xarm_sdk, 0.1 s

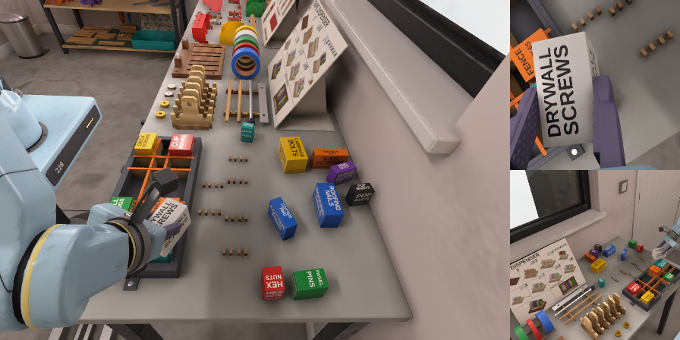R 522 -286 138, 32 66 -68, 90 -43 1, 40. Base. Camera 630 -509 510, 5 69 -73, 100 -2 6
arm.set_servo_cartesian([522.0, -286.0, 137.7, 179.2, -46.9, 65.1])
arm.set_gripper_position(473)
base.move(0.0, 0.0, 0.0)

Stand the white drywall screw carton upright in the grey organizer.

arm.set_servo_cartesian([459.7, -275.8, 137.0, 179.8, -47.2, 78.3])
arm.set_gripper_position(310)
